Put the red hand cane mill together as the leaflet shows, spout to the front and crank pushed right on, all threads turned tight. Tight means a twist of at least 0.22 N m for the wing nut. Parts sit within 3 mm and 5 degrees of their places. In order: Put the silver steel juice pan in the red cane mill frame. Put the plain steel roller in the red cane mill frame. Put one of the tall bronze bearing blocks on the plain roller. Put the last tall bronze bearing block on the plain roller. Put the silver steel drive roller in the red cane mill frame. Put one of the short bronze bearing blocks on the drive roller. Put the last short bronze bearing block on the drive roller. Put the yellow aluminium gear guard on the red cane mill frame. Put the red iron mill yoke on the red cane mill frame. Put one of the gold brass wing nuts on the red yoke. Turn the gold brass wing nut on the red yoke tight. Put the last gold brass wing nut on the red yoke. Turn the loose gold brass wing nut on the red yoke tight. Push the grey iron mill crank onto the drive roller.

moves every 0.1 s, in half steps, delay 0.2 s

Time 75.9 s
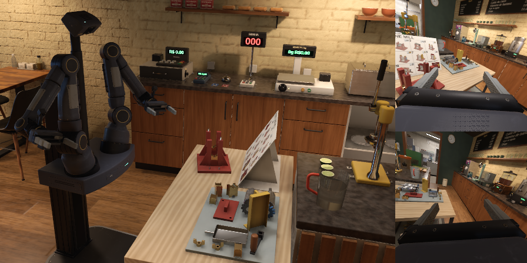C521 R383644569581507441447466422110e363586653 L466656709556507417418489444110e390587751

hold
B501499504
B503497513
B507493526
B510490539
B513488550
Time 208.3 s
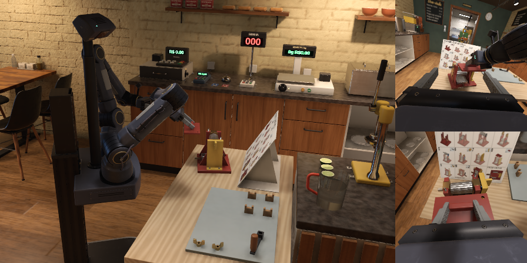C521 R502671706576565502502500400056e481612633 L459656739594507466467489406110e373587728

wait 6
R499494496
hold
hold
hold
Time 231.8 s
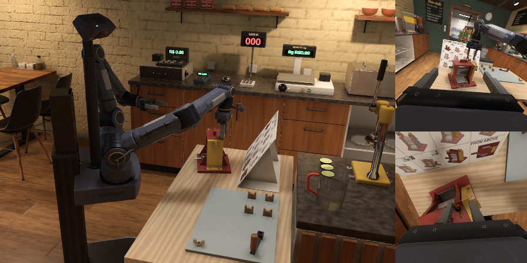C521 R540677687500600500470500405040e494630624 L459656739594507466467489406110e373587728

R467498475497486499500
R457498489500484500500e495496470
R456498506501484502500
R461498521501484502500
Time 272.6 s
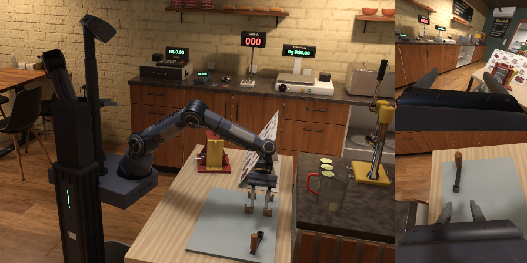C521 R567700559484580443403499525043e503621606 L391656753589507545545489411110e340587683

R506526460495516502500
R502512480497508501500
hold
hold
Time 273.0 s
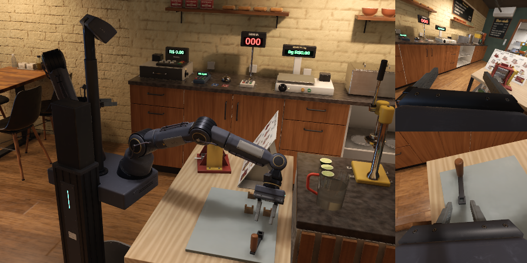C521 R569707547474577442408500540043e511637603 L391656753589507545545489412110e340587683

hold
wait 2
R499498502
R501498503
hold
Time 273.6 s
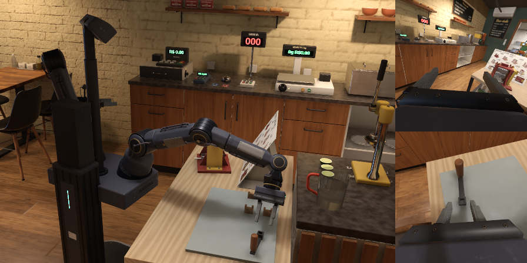C521 R569707547474577441408500540043e512639603 L391656753589507545545489412110e340587683

hold
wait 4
R493514492
R486532483
R484538480
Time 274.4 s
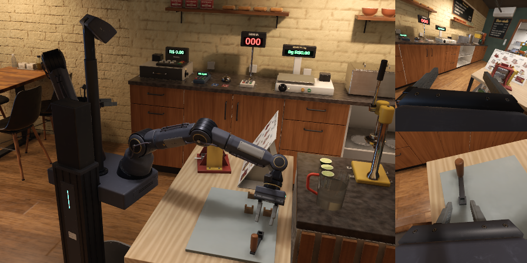C521 R569707547474577441408500540043e512639603 L391656753589507545545489412110e340587683

R487534482
R489528483
R492520486
R495512493
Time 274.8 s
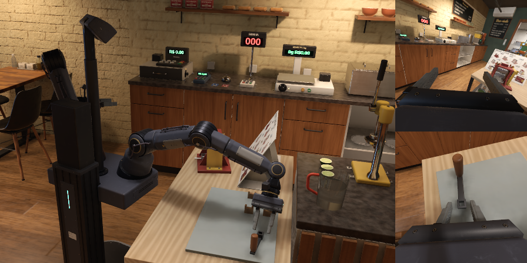C521 R567714543474577441408500540043e512642600 L391656753589507545545489412110e340587683

hold
hold
R497496501498500499460
R497496501498500499460
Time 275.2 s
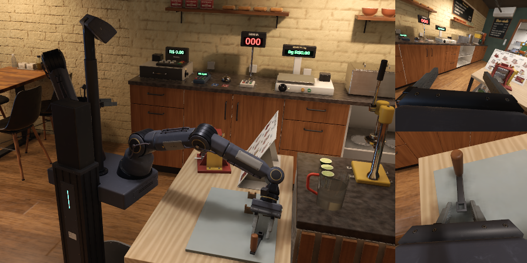C521 R566718541474577441408500540043e512643599 L391656753589507545545489412110e340587683

R497498501500500500460
hold
hold
R500498500500500500473
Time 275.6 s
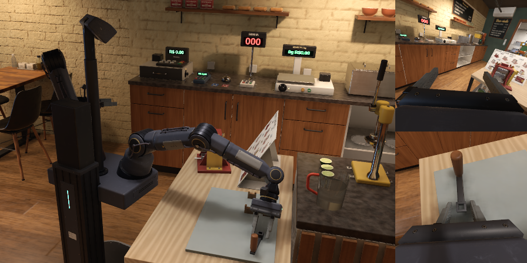C521 R566717541475577441408500540042e512643599 L391656753589507545545489412110e340587683

hold
hold
hold
hold
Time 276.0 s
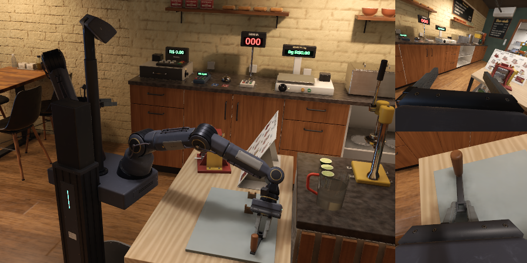C521 R566718541474577441408500540023e512643599 L391656753589507545545489412110e340587683

R497478501
R497454501
R497430501
R497418501
R499404502
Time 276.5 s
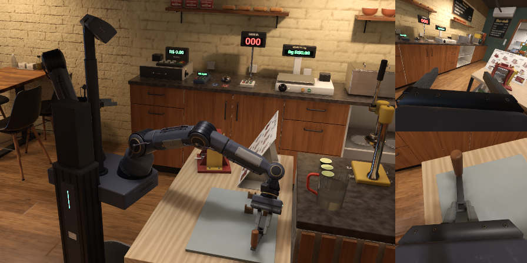C521 R566712541475577442408500540023e511641600 L391656753589507545545489412110e340587683

R500396500
R497394501
R497394501
R497394501
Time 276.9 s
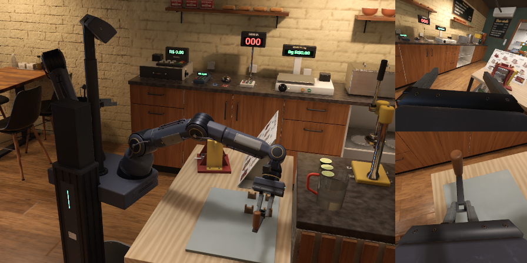C521 R566692541475577442408500540023e508633602 L391656753589507545545489412110e340587683

R500396500
R500402500
R497414501
R497430501
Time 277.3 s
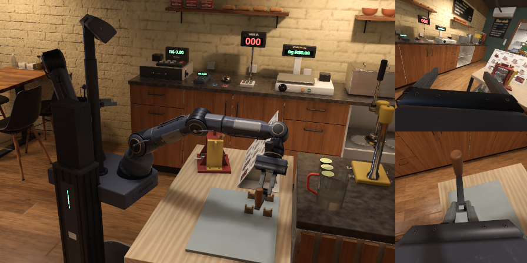C521 R566669541475577442408500540023e508629605 L391656753589507545545489412110e340587683

R497450501
R497474501
hold
hold
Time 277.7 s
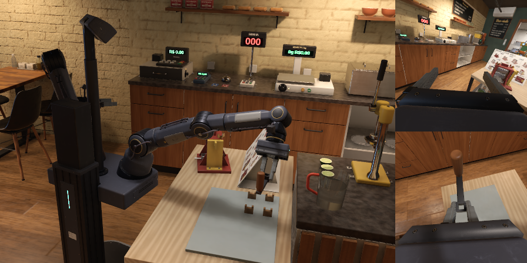C521 R566657541475577442408500540023e512633608 L391656753589507545545489412110e340587683

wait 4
R497498501497500501500
hold
hold
hold
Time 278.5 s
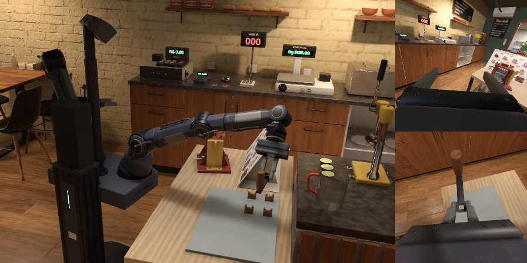C521 R566657541474577441408500540023e512633608 L391656753589507545545489412110e340587683

hold
B504503502
B510509505
B518516508
B525522512
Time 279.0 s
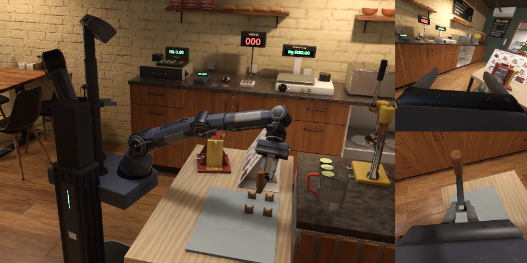C521 R566657542474577441408500540023e512633609 L391656753589507545545489412110e340587684

B532528515
B537533518
B542537520
B546541523
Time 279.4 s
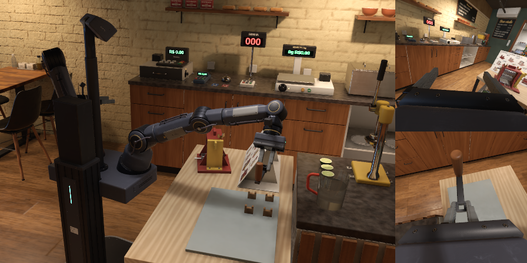C521 R566657561476577440407500537023e510633626 L384656766587507548548489413110e336587695

B549544524
B551546525
B552546525
B551546525
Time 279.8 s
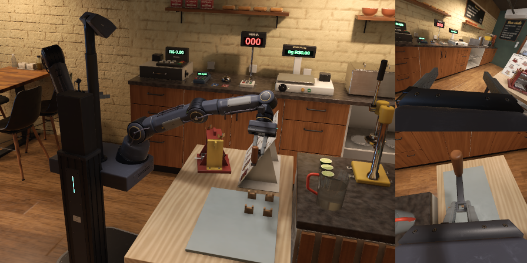C521 R566657598480577439405500530023e506633659 L371656791584507554554489417110e327587716

B549545524
B547542523
B545540522
B540535519
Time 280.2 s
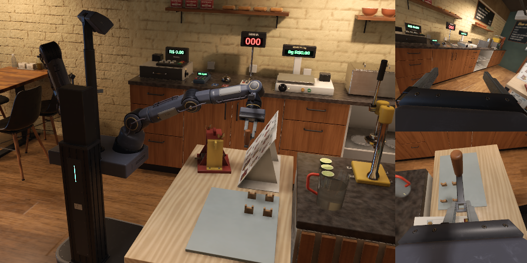C521 R562656640485576437403500523023e498633695 L353656818580507560560489421110e315587740

B534531517
B529526514
B522520511
B514512507
